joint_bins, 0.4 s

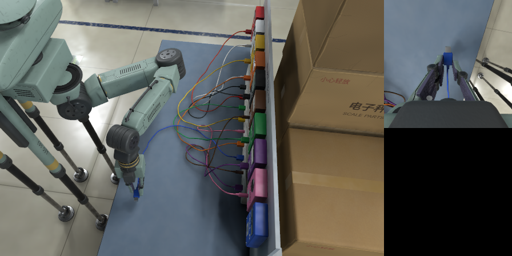R joints -33 95 75 138 -100 -87 -26, 483 -227 78, 3 -17 -98, -99 -17 0, 19. Torso joints 616. Base. Camera 718 -568 975, -7 56 -82, 99 13 0

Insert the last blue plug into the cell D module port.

143 145 122 90 121 120 90 0 129 128 128 128
